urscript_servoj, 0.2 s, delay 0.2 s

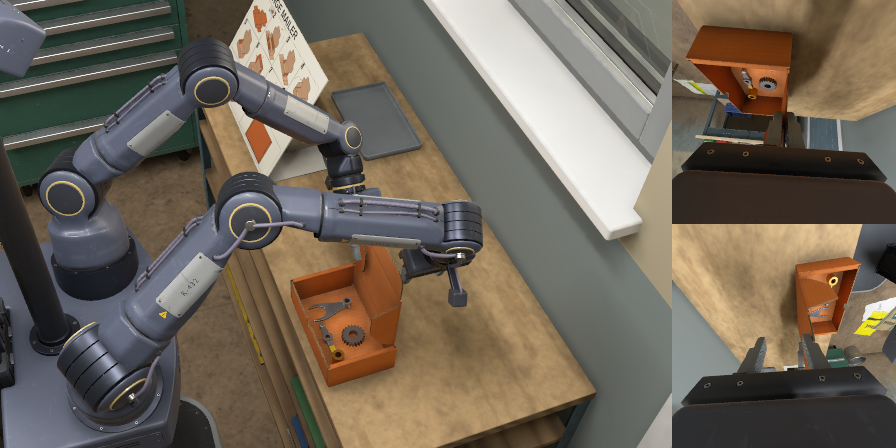R joints -27 56 -58 55 46 89 72, 609 -149 1064, -1 38 -93, -100 -1 1, 52. L joints -21 55 -27 81 56 61 62, 556 9 949, -1 -71 -71, 100 1 -2, 6. Torso joints 543. Base. Camera 159 -958 2210, 22 63 -75, 95 -30 3
servoj([-0.4631, 0.9733, -1.0093, 0.9566, 0.8058, 1.5546, 1.2607]) # right
rq_move(135) # right
servoj([-0.3598, 0.9514, -0.4694, 1.4066, 0.9734, 1.0734, 1.0738]) # left
rq_move(242) # left
set_torso([0.543])
set_base([0.000, 0.000, 0.0000])

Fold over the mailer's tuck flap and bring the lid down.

servoj([-0.6852, 1.0349, -1.1144, 1.0011, 0.7154, 1.5012, 1.3987]) # right
servoj([-0.3620, 0.9396, -0.4662, 1.4288, 0.9796, 1.0506, 1.0480]) # left
rq_move(254) # left
set_base([0.000, 0.000, 0.0005])
